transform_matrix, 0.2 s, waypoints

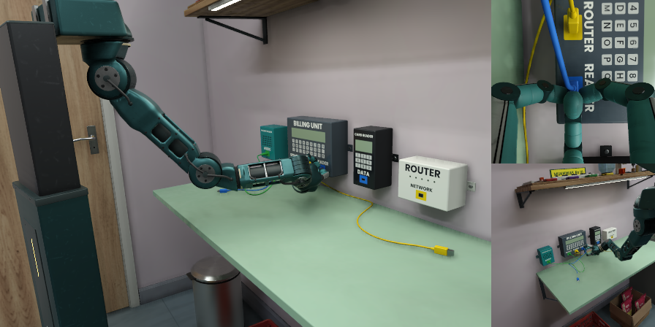R 682 -195 95, 97 23 1, 11 -50 86, 12, tips 0 -14 137, 14 8 136, 11 -6 120. Base. Camera -344 -996 420, 64 74 -22, 75 -66 -6
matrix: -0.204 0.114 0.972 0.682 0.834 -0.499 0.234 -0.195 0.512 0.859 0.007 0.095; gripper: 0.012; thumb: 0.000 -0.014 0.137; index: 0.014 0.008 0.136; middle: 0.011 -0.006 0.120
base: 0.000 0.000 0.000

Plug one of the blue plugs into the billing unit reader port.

matrix: -0.201 0.111 0.973 0.700 0.835 -0.500 0.229 -0.199 0.512 0.859 0.008 0.096; gripper: 0.000; thumb: 0.000 0.006 0.119; index: -0.011 -0.009 0.111; middle: 0.010 -0.006 0.122
